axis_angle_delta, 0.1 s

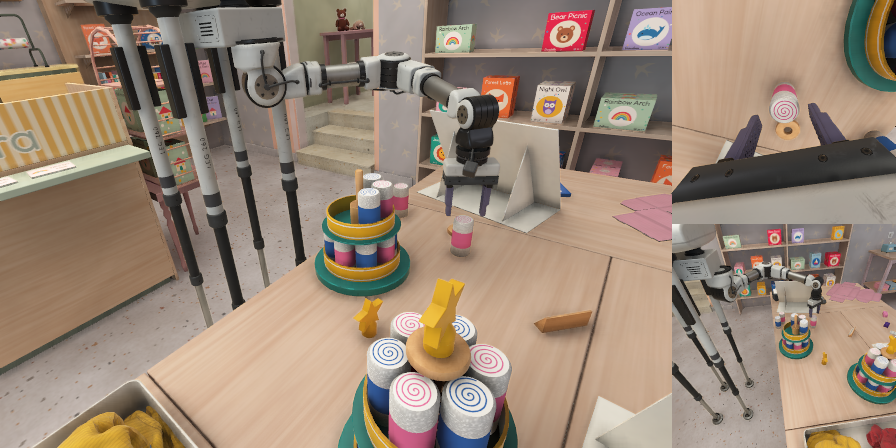R 772 107 881, 0 0 -100, -85 -53 -1, 66. Base. Camera 1026 -643 1274, -58 66 -49, 77 63 -6

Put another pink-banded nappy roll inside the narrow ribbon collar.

position: -0.1 0.0 -2.1; rotation: -0.37 0.82 0.43 0.1
base: 0.0 0.0 0.0
